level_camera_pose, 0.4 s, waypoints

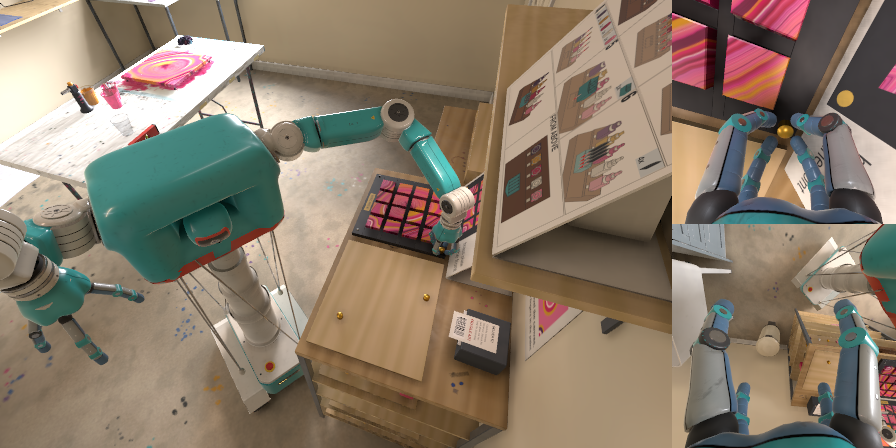R -422 513 237, 0 100 1, 83 -1 56, 126, tips 0 -73 123, 72 0 123, 0 72 123, -72 0 123. L 302 897 642, 0 100 1, 72 -1 69, 26, tips 0 19 123, 20 0 123, 0 -20 123, -20 0 123. Base. Camera 1781, -3 76 64, 100 4 0
R395628309500600501583499556126t500500500i500500500m500500500r500500500 L575724411500600501572499569026t500500500i500500500m500500500r500500500 B500500500

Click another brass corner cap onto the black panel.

R395628309500600500583500556126 L574719407500600501572499569026t500501500i501500500r499500500 B499500500
